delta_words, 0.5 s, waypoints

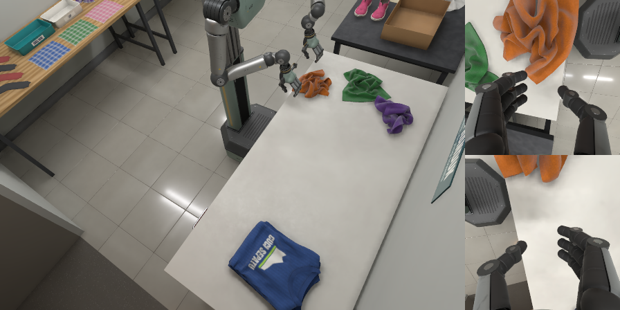R 154 1320 1232, 19 97 -12, 82 -23 -53, 51, tips 0 -36 145, 23 33 147, 0 33 147, -23 34 146. L 314 1325 1500, 17 98 -12, -78 21 59, 51, tips 0 35 145, 23 -33 147, 0 -33 147, -23 -33 147. Base. Camera 2266, -12 84 53, 99 14 0

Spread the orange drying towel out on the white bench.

R left 4 down 11 away 31 tipaway 0 close 6t500503500i500498500m500498500r500497500 L right 31 down 16 away 24 tipaway 1 cw 12 tipleft 2 close 8t500498500i500504500m500504500r500504500 B500500500
